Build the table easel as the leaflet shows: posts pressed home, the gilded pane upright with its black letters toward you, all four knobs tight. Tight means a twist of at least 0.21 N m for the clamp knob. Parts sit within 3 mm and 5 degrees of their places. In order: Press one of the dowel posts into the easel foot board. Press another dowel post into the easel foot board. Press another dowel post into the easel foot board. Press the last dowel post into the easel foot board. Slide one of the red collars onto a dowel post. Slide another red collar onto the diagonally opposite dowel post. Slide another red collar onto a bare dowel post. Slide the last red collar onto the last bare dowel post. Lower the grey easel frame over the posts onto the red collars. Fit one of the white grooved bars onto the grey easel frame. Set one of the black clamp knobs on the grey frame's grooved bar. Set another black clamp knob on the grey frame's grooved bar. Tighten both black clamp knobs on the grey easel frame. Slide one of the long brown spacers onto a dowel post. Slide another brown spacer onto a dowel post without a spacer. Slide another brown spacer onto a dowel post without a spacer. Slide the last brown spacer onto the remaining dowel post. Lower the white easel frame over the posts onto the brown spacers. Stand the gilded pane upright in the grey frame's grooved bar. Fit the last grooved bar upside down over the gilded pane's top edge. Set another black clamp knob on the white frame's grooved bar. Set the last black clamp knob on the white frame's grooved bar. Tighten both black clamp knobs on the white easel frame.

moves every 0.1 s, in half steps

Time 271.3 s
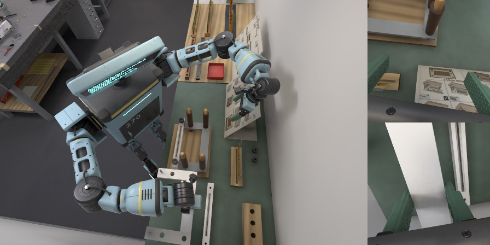C559 R487725282500600498599500490045e409665281 L542702386450586511523501597110e535657449

R508378533
R515392558
R523420589501498502500 L501500502
R529448610
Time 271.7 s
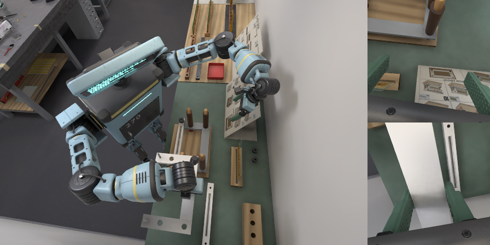C559 R490702294499600498599500490045e413654286 L542702386450586511523501597110e535657449

R530476622
R531492624e547480546
R531498626e549482552
R531498626e553486559
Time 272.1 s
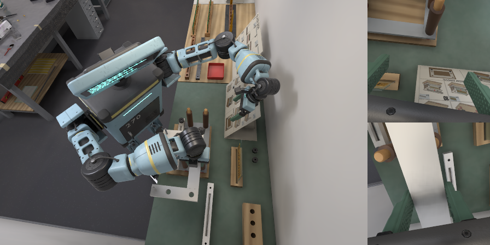C559 R497699321499600498599500490045e423649296 L542702386450586511523501597110e535657449

R531498626
R531498624
R530500621500498500500
R528502615
